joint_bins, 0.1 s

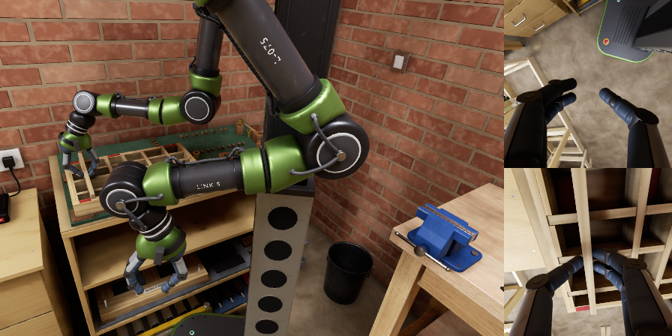R joints 4 0 90 23 -63 136, 507 -217 940, -6 -6 -100, -82 -57 8, 10, tips 0 -14 144, 12 13 147, -12 13 147. L joints 9 -48 128 0 -108 0, 133 229 970, 20 3 -98, -97 -15 -21, 32, tips 0 25 145, 12 -24 146, -12 -24 146. Torso joints 838. Base. Camera -56 673 1513, 1 -87 -49, -100 -6 7

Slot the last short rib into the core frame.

129 127 131 131 128 127 31 128 126 128 128 130 128 128 130 128 128 128 128 128 128 128 65 128 128 128 128 128 128 128 128 128 128 128 128 128
